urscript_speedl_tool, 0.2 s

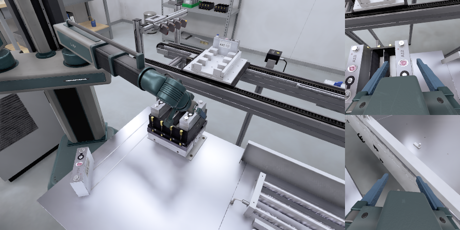R -633 485 193, 15 71 -68, -98 0 -22, 80. L 90 497 578, 36 76 54, 83 0 -56, 80. Camera 690, 1 67 75, 100 -2 0

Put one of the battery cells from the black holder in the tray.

speedl(in_tool([0.013, -0.001, -0.009, 0.00, 0.02, 0.00]), a=5) # right
rq_move(0) # right
speedl(in_tool([0.011, -0.001, -0.011, 0.00, 0.00, 0.00]), a=5) # left
rq_move(0) # left
